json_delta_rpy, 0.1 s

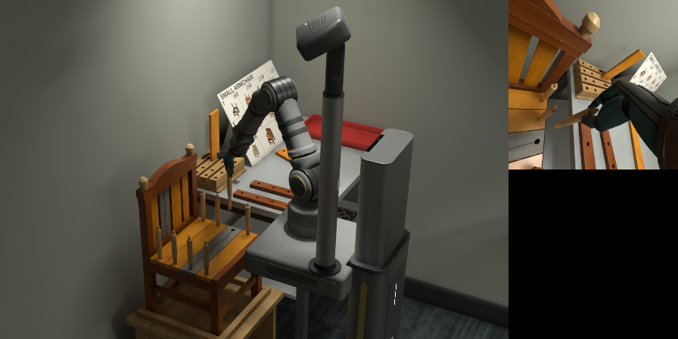R 467 -238 449, 0 -1 -100, 75 -66 1, 5, tips 13 28 104, 13 52 105, 5 38 53. Base. Camera -774 1883 1782, 42 -77 -47, -88 -48 0

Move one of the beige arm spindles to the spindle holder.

{"arm": {"position": {"x": 10.8, "y": -12.5, "z": 14.1}, "rotation": {"roll": 0.0, "pitch": 0.1, "yaw": -2.5}, "grip": 0.00}}
